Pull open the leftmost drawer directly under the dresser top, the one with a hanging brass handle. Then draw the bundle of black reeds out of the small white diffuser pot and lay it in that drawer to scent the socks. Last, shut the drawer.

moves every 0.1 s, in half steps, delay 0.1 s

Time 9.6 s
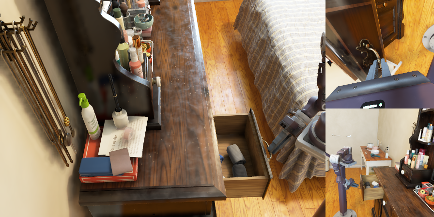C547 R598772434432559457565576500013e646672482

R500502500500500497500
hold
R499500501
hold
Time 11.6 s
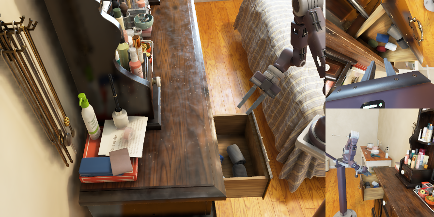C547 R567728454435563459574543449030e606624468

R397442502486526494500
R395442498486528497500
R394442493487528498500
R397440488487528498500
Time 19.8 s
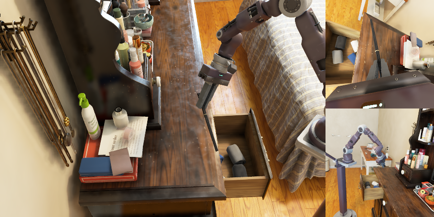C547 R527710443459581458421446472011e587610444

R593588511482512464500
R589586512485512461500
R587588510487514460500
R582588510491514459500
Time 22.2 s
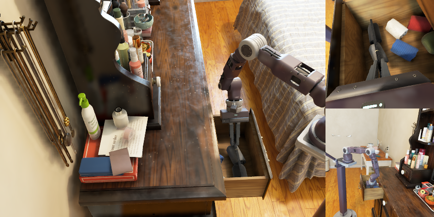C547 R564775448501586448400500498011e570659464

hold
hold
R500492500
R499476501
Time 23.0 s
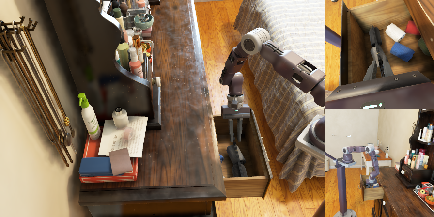C547 R564767448499585448400499499022e572652464

R534410492484524521494
R550416491484526524500
R567432492487528524478
R584456492491530522500
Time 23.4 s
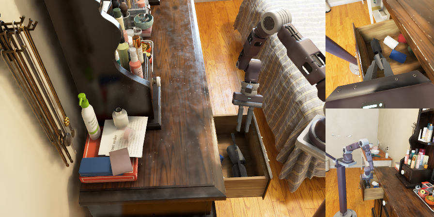C547 R570750447480579443402486514022e589637469

R595482492494530522500
R598506492498528521500
R586528492500528520500
R567548492502528517500
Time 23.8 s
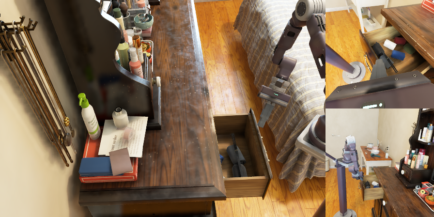C547 R588745446456572446410472535000e618635476

R540562492502528517500e617584515
R511572495504528516500e589598512
R492570497504524513500e556596510
R484554498504518510500e531576506
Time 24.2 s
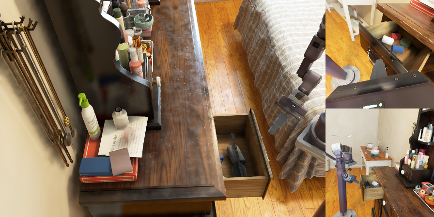C547 R597756445438566458424460551000e643651480

R489532500503510506500e514546503
R494514500e506520500
Re500504500
R499500501500500500500
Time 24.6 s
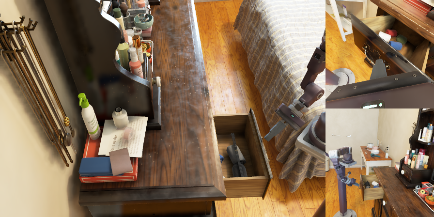C547 R595764444431563464430456556000e647662481

hold
R500500500
R500498500
R489500500
R476500501e476502507
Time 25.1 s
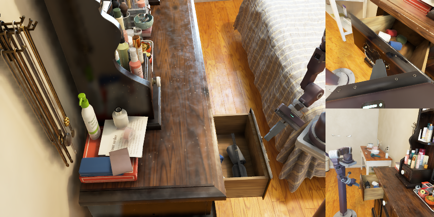C547 R594764445431563464430456556000e647662481

R463500499e460502510
R455500502e449502513
R435500501e437506513
R412500501e436510511
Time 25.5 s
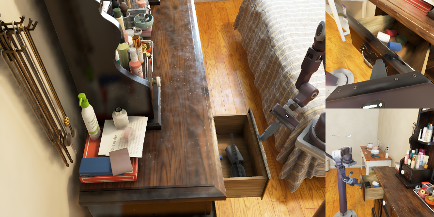C547 R590764444432564464430456556000e641662483

R405500502e442510509
R404500501e456514506
R405500502
R405500502
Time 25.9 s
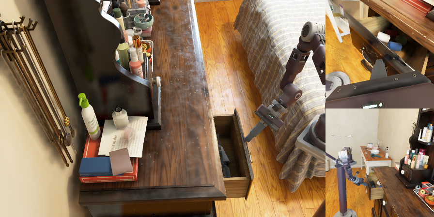C547 R572764444432564464429456556000e629663484

R405500502
R405500502
R405500502
R405500502
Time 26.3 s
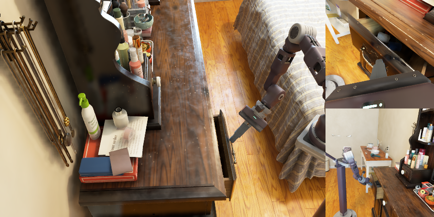C547 R556764444432564464429457556000e618664484

R416500502
R431500503
R445500503
R455500502
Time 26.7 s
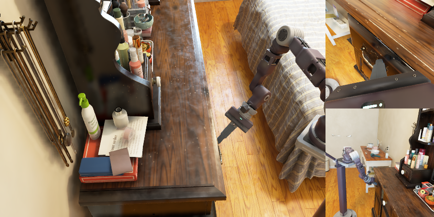C547 R543764444432564464429457556000e607665483

R462500501
R465500501
R473500501
hold
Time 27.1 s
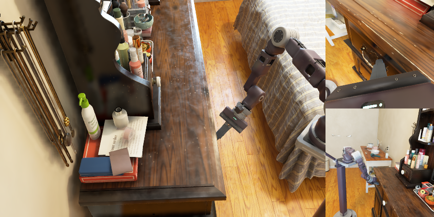C547 R538764444432564464429456556000e603665482

hold
R496496501
R516492502500502503540
R545484501500502503540
R575482500501502501540
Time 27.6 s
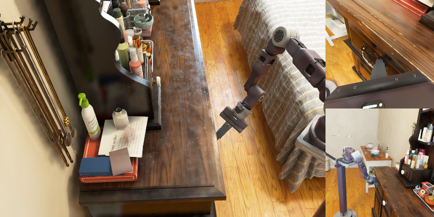C547 R539763444431563464430456556000e604665482

R585480499500502500540
R584480498500500500540
R568482499
R548488498
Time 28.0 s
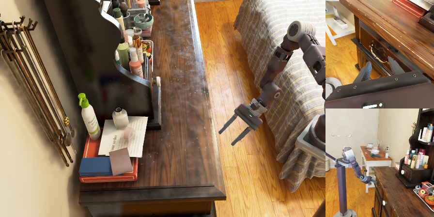C547 R554759445431563465431455557068e618661484

R527494499
hold
hold
hold
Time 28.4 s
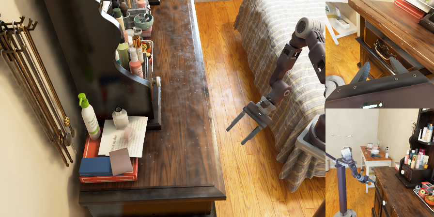C547 R561757445431563465431455556070e623658484

hold
hold
hold
hold
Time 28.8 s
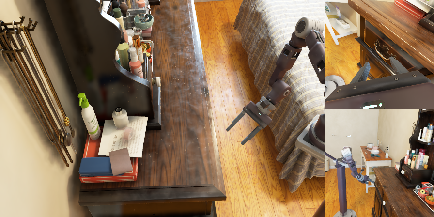C547 R561758444431563465430455556070e623658484

hold
hold
hold
hold
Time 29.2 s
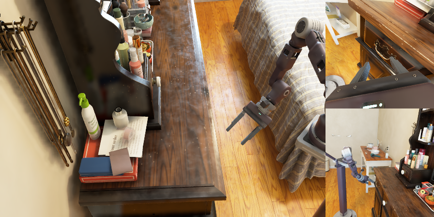C547 R561758444431563465430455556070e623658484

done
